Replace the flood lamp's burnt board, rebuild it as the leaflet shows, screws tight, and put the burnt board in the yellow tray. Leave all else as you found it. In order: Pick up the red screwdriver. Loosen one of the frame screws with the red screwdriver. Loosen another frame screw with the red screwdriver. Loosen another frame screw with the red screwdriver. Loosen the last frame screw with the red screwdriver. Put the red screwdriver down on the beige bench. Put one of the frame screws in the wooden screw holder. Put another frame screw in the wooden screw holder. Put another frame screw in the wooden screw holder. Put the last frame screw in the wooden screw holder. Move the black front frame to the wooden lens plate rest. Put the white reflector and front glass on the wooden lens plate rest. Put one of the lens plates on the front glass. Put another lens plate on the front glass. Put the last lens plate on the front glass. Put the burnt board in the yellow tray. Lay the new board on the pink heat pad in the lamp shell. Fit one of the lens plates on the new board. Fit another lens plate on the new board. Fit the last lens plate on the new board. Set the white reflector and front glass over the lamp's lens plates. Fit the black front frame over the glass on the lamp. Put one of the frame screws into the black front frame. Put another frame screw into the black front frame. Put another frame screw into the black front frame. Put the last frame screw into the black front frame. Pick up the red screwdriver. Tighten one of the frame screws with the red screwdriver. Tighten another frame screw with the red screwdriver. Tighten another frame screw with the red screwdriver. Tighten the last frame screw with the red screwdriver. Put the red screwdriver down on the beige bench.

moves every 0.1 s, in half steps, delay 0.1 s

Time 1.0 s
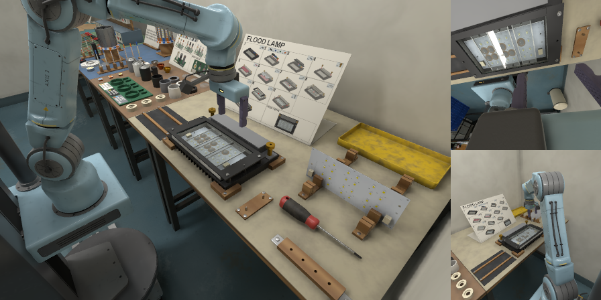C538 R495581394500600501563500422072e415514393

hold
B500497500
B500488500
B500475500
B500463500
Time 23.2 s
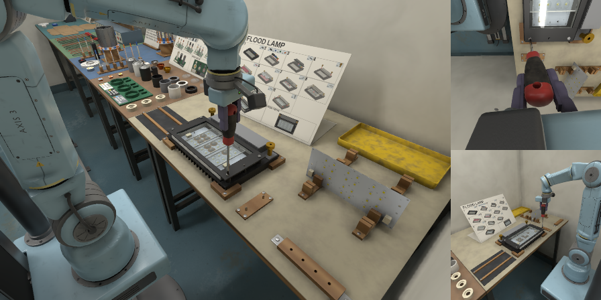C538 R496572363500600500569501573031e422506336

R486496508501592498500
R488498509500592500500
R490500511500594500500
R493500514500594500500
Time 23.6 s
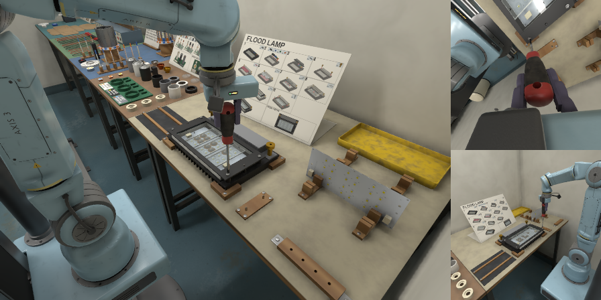C538 R493571365500600500599500512031e419506334

R494500515500592500500
R497500514500592500500
R499500515500594500500
R503500516500592500500
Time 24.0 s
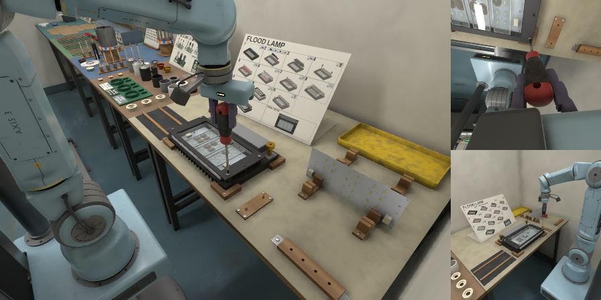C538 R492571368500600500583500444031e419506335

R506500517500594500500
R508500514500596500500
R509500510500594500500
R511500510501596498500
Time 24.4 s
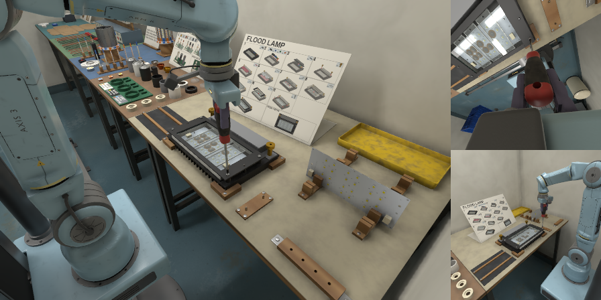C538 R493571371500600500526500403031e421506337

R516500508501600498500
R518500504500602500500
R516500502502600501500
R515500499500602500500
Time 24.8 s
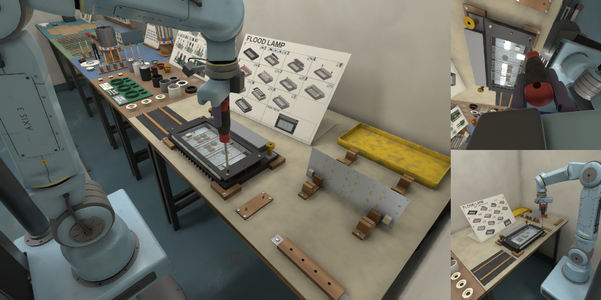C538 R496571373500600500453500412031e424506339

R515500495500600500500
R515500493501602498500
R512498490501600498500
R511498487500602500500
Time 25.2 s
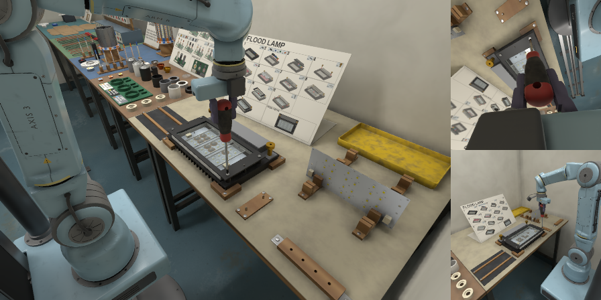C538 R499571372500600500405500469031e426506341

R510502484500600500500
R506508483501602498500
R501510485501592498500
R500508496500524500500
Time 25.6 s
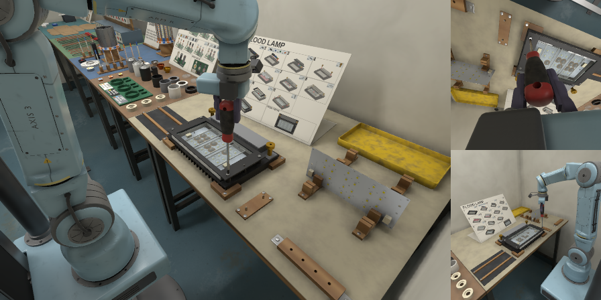C538 R501572369500600500410500544031e427506341

R500506511500444500500
R496504516500406500500
R494504517500398500500
R490504516500396500500
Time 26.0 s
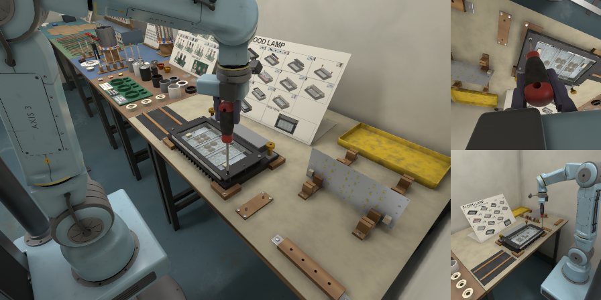C538 R501572370500600500403500526031e427506341

R489504513500396500500
R486504510500398500500
R485504507500398500500
R483504505500394500500
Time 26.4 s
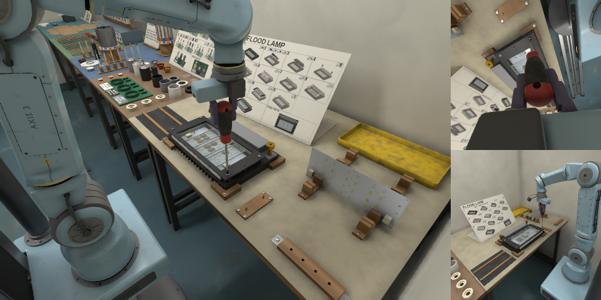C538 R499572372500600500412500452031e426506340

R483504500500396500500
R484504498500398500500
R485504494500396500500
R486504491500396500500
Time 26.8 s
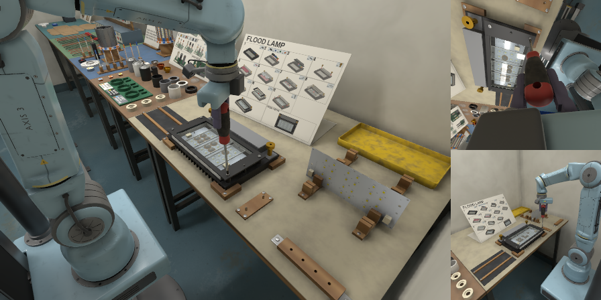C538 R495572372500600500471500404031e423506339

R489504490500400500500
R491504488498402499500
R492504486498402499500
R495504485501404498500
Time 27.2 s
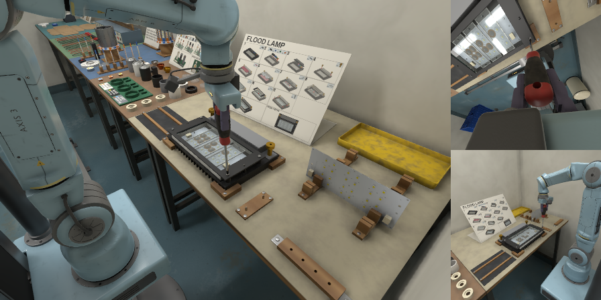C538 R493572370499600500543500410031e421506337

R499504485501406498500
R501504485498404499500
R505504487498404499500
R507504486501406498500
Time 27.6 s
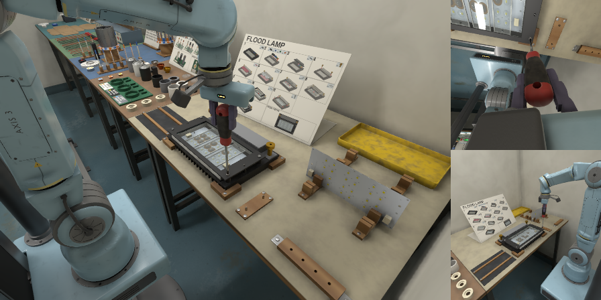C538 R492572367500600500592500461031e419506335

R509504486501404498500
R512504490501404498500
R514504492498404499500
R515504495501404498500
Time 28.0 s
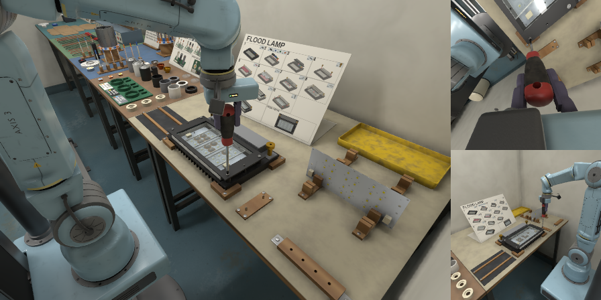C538 R494572364500600500595500530031e420506335

R517504495501404498500
R513504499500428500500
R506504500501462498500
hold
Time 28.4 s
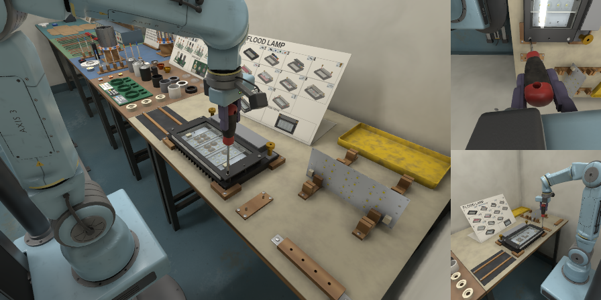C538 R497572363499600500558500581031e422506337

hold
hold
R495498502500538500500
R489494502500578500500
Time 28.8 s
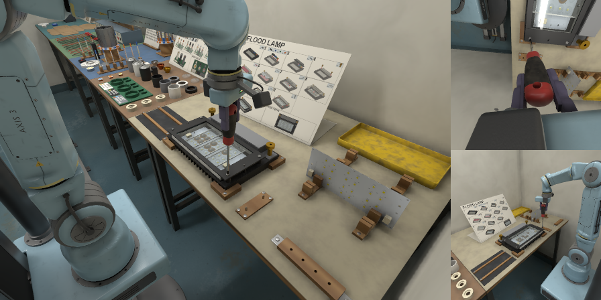C538 R497572363500600500554500584031e422506337

R485492505501592498500
R485494507501592498500
R488498510500594500500
R490500511500594500500
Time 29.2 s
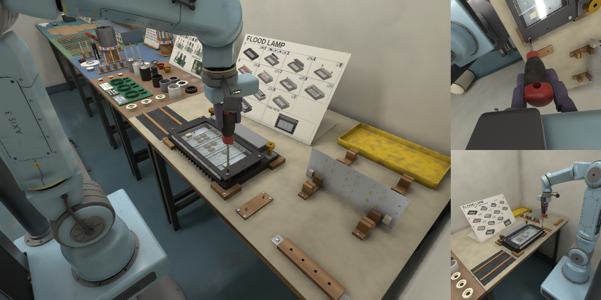C538 R494571364500600500594500535031e420506335

R491500512500592500500
R493500512500592500500
R496500516500592500500
R498500516500594500500
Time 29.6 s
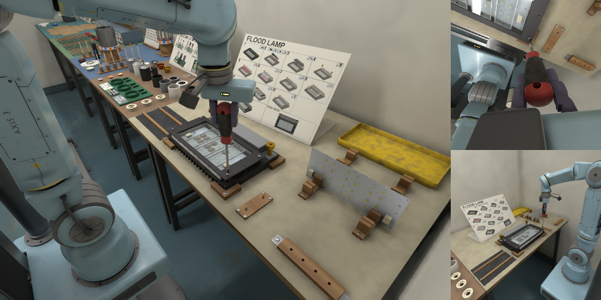C538 R492571367500600500594500465031e419506335

R503500516500594500500
R505500515500592500500
R508500514500594500500
R509498512500594500500
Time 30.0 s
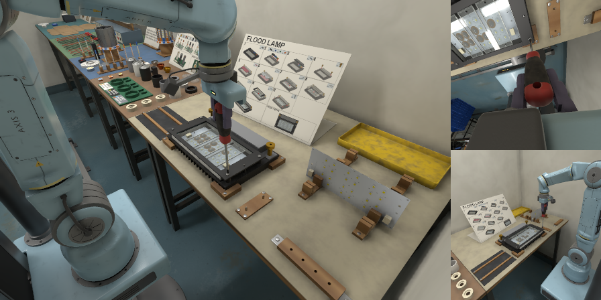C538 R493571370500600500548500412031e420506337

R511500510500598500500
R514500509500598500500
R515500506500596500500
R516500502500596500500
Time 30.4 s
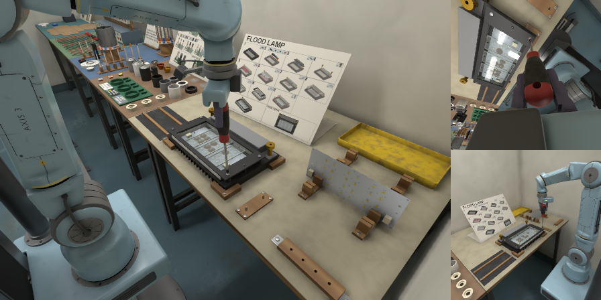C538 R495571372500600500476500403031e423506339

R517500500501600498500
R516500497501602498500
R515500493500602500500
R514500490502602501500
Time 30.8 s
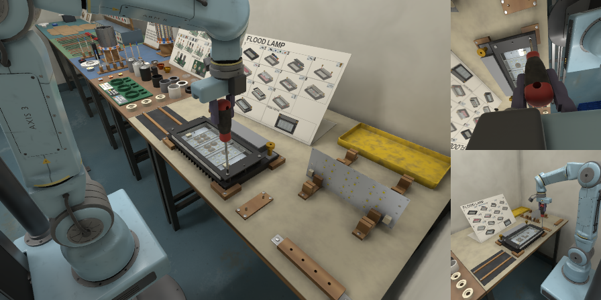C538 R498571373500600500416500445031e425506340

R510500489501600498500
R509500486501602498500
R507504486500602500500
R504508482500602500500
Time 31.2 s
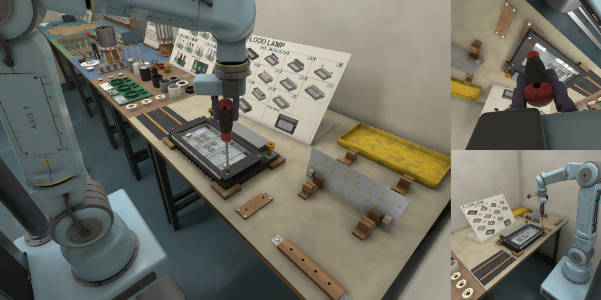C538 R501571370501600500402501519031e427506341

R502508490500556500500
R499506504501474498500
R497504514500416500500
R494504517500398500500
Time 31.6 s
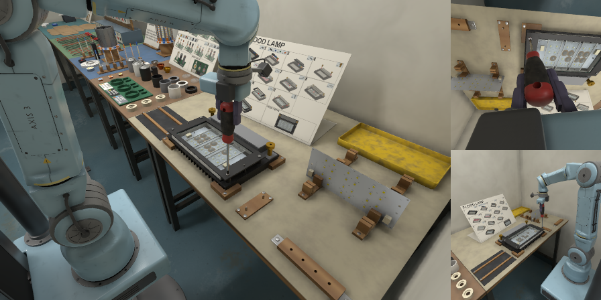C538 R501572368500600500413500550031e427506341

R492504516500396500500
R489504513500396500500
R487504512500394500500
R484504509500394500500
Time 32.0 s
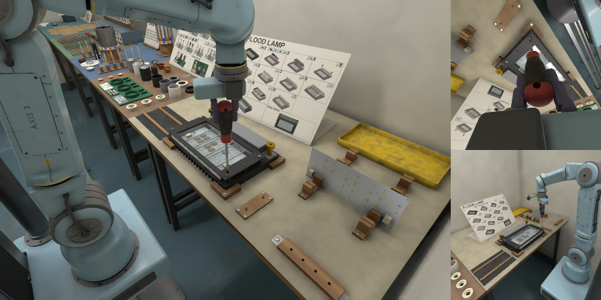C538 R500572372500600500403500477031e426506341

R483504505500396500500
R484504503500396500500
R485504499498398499500
R484504496498400499500
